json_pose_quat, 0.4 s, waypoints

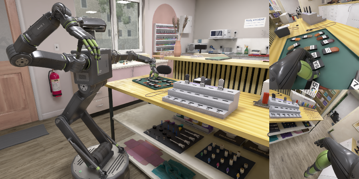R 288 -422 352, 0 0 -100, 100 0 0, 96, tips 15 -12 123, 21 106 124, 4 106 125, -13 107 122, -28 104 102. L 300 606 21, -24 -36 -90, -83 56 0, 22, tips 15 -21 125, 15 -73 126, 6 -43 74, -9 -40 66, -21 -39 59. Base. Camera 779 -1074 421, -36 89 -28, 93 37 -2
{"right": {"position": [0.288, -0.422, 0.352], "rotation": [0.000, -0.707, -0.707, 0.000], "gripper": 0.096, "thumb": [0.015, -0.012, 0.123], "index": [0.021, 0.106, 0.124], "middle": [0.004, 0.106, 0.125], "ring": [-0.013, 0.107, 0.122], "little": [-0.028, 0.104, 0.102]}, "left": {"position": [0.300, 0.606, 0.021], "rotation": [0.194, 0.455, -0.863, 0.105], "gripper": 0.022, "thumb": [0.015, -0.021, 0.125], "index": [0.015, -0.073, 0.126], "middle": [0.006, -0.043, 0.074], "ring": [-0.009, -0.040, 0.066], "little": [-0.021, -0.039, 0.059]}, "base": [0.000, 0.000, 0.000]}

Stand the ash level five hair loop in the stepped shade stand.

{"left": {"position": [0.299, 0.605, 0.019], "gripper": 0.001, "thumb": [0.015, -0.030, 0.124], "index": [0.016, -0.063, 0.125], "middle": [0.006, -0.043, 0.073]}}
